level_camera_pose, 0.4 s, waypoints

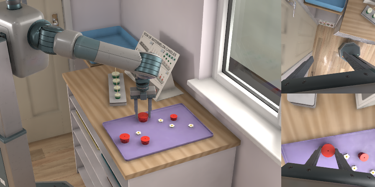R -2 1205 1844, 0 100 0, 100 0 10, 57. L -745 803 2423, 0 100 0, 73 0 -69, 128. Base. Camera 1238, -1 50 86, 100 1 0
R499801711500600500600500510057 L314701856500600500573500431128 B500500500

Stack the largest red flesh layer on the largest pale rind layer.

R496793720500600500599500511051
